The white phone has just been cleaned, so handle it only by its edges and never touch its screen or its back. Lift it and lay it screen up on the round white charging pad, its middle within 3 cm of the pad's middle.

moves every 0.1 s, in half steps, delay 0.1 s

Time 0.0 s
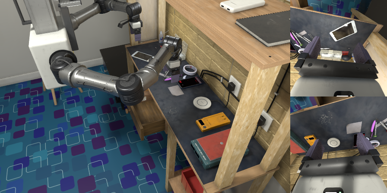C542 R524689496500600500469500595094e477654430 L474689605500600500469500595094e417655662

hold
L504510507500504500500
L512526518500510500500
L515536523500520500500
L515538523500530500500
L515538521500536500500
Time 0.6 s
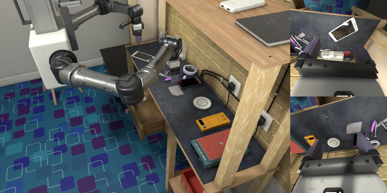C542 R524689496500600500469500595094e477654430 L477695608500600500480500598094e417658663

L515538519500538500500
L514538517500538500500
L512538516500538500500
L510540516500538500500
L509540514500538500500
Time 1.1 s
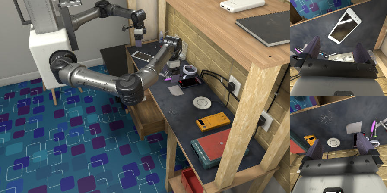C542 R524689496500600500469500595094e477654430 L481706614499600500518500598094e416665663

L509540512500538498500
L508540510500538498500e498514500
L507546513502536500500e498514500
L509552512502534500500e502518498
L506552509500526500500
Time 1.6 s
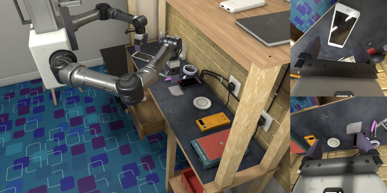C542 R524689496500600500469500595094e477654430 L483718617500600500550500586094e416669663

L506546507
L503530503500504500500
L500514502
hold
hold
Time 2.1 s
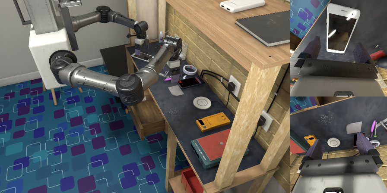C542 R524689496500600500469500595094e477654430 L483725618500600500556500583094e416673663

L502500500
L507512496
L511524493
L509536494500498498500
L505538497
L502532500
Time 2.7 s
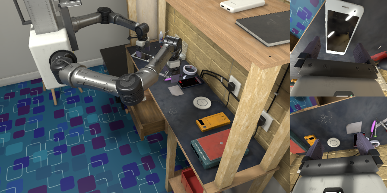C542 R524689496500600500469500595094e477654430 L485731617500600500555500584094e417676661

L500522500
L500516500
L500512500
L500508500
hold
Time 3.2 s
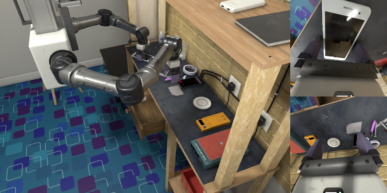C542 R524689496500600500469500595094e477654430 L485735617500600500555500584094e417678661

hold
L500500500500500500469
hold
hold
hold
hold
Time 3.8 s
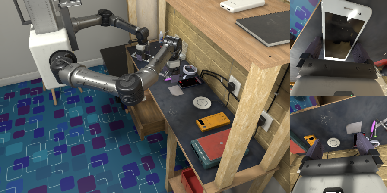C542 R524689496500600500469500595094e477654430 L485736617501600500555500584080e417678661

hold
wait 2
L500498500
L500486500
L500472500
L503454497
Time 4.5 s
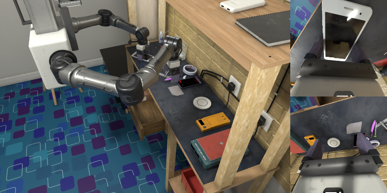C542 R524689496500600500469500595094e477654430 L485735617500600500555500584078e417678661

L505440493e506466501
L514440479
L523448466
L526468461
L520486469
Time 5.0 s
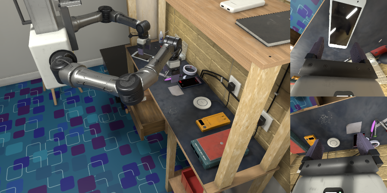C542 R524689496500600500469500595094e477654430 L488721613501600500555500584071e421671659

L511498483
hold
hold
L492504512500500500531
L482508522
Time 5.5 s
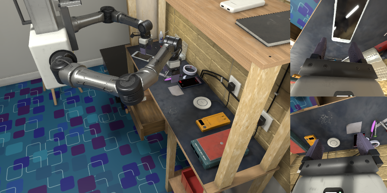C542 R524689496500600500469500595094e477654430 L491720609500600500555500584063e424671656

L473514535
L472520539
L476522532
L484518522
L494510510
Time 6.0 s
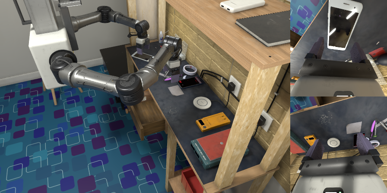C542 R524689496500600500469500595094e477654430 L485724617501600500555500584081e417673662

hold
hold
hold
L503514497
L505528495500498502500
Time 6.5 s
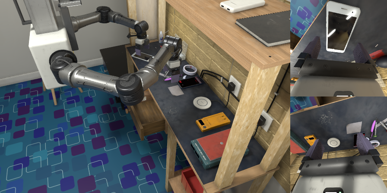C542 R524689496500600500469500595094e477654430 L484725618501600500555500584094e416673663

L505538495
L503538497
L502530500
L500522500
L500516500
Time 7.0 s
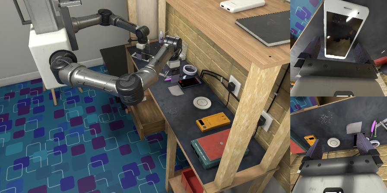C542 R524689496500600500469500595094e477654430 L485734617499600500554500584094e417678661

L500512500
L500508500
hold
hold
L500500500498500500469
hold
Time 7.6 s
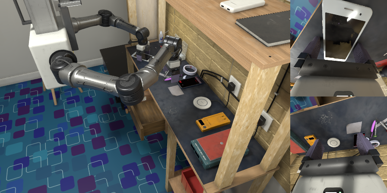C542 R524689496500600500469500595094e477654430 L485736617500600500554500584094e417679661

L500500500500500500500
hold
hold
hold
L500498498
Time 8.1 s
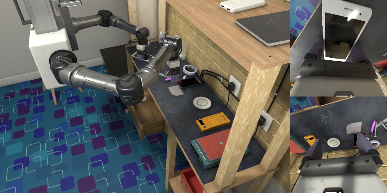C542 R524689496500600500469500595094e477654430 L485736617500600500554500584078e417679661

L500486498
L500472500e501478504
L504454499
L507440494
L516438478
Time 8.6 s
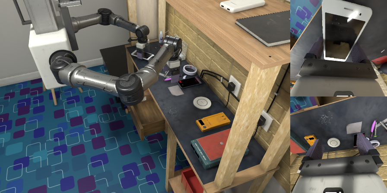C542 R524689496500600500469500595094e477654430 L486729617500600500554500584078e418674661

L523446464
L526466461
L522484469
L511496485
hold
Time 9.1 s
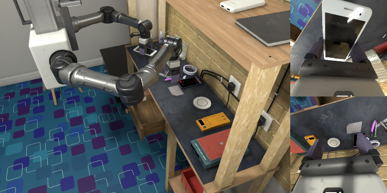C542 R524689495500600500469500595094e477654430 L491720609499600500554500584078e424671656

L500500500
L500500500
B500499499
B500493492
B500482479
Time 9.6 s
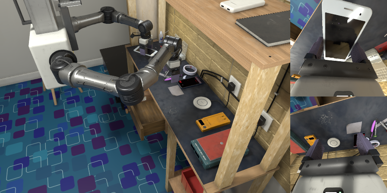C542 R524689495500600500469500595094e477654428 L491720608500600500554500584078e426671654

B501469464
B503457451
B505447440
B507441432
B510438428
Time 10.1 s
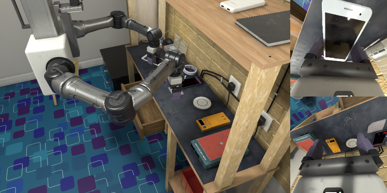C542 R523689450500600500486500599094e464654387 L510720567499600500568500574078e456671619

B514437427
B517441430
B518447435
B517456445
B515466456
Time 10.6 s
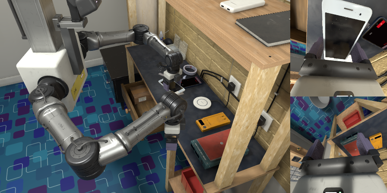C542 R515688388500600500509500600094e446654347 L530720505500600500583500556078e487671575

B512478470
B506490485
hold
hold
hold
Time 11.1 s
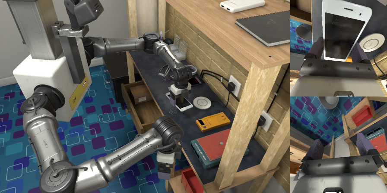C542 R509689366500600500519500598094e436654331 L535720481500600500588500548078e499671555

hold
hold
hold
hold
hold
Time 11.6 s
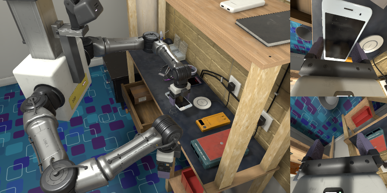C542 R509689366500600500518500598094e436654331 L535720481499600500588500548078e499671555

hold
L521498503500502500500
L545500510500504500500
L572500519500508500500
L591502523500514498500
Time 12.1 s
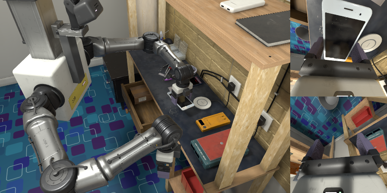C542 R509689366500600500519500598094e436654331 L541720483499600500589501546078e500671552

L602508524500518498500
L602518524500520498500
L591534523502516498500
L571546517502510498500
L541546509
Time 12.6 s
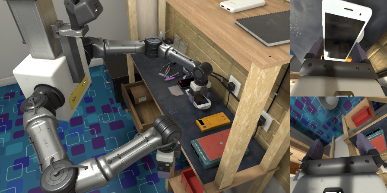C542 R509689366500600500519500598094e436654331 L564724489499600500594501533078e502673541

L517536504
L504528501
L502520502
L500510500
hold
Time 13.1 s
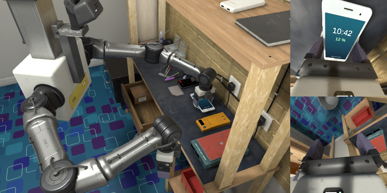C542 R509689366500600500518500598094e436654331 L570734490500600500595500531078e502678535

hold
hold
L500500500500500500516
hold
hold
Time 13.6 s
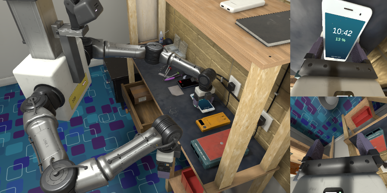C542 R509689366500600500519500598094e436654331 L570734490500600500595500531078e502678535

hold
hold
hold
L500492500e502488502
L500478500
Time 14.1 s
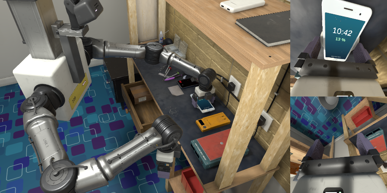C542 R509689366500600500519500598094e436654331 L570734490500600500595500531094e502678535

L500458500
L496442501
L481428498
L460422495
L443426494
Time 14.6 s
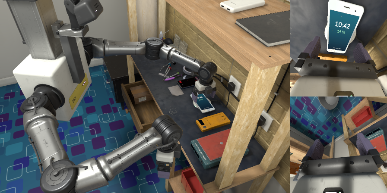C542 R509689366500600500519500598094e436654331 L568722490500600500595500531094e503671539

L436440496e493466551
L443454494e491476541
L456470496e495484526
L472484496e495492515
hold
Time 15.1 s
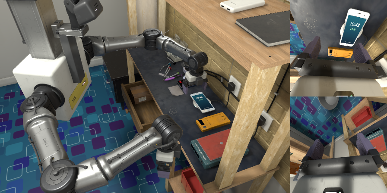C542 R509689366500600500519500598094e436655331 L553707488501600500595499531094e501664551

hold
hold
hold
hold
hold
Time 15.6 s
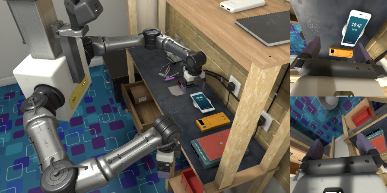C542 R509689366500600500518500598094e436654331 L552707488500600500595500531094e500664551

hold
hold
hold
hold
hold
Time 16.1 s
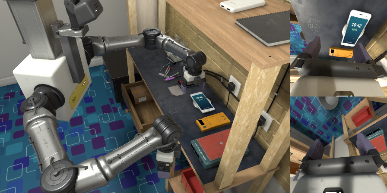C542 R509689366500600500519500598094e436654331 L552707488500600500595500531094e500664551

hold
hold
hold
hold
hold
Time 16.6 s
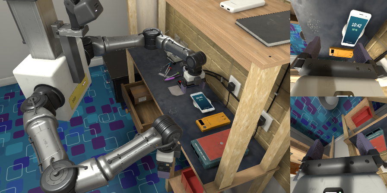C542 R509689366500600500519500598094e436654331 L552707488500600500595500531094e500664551

done
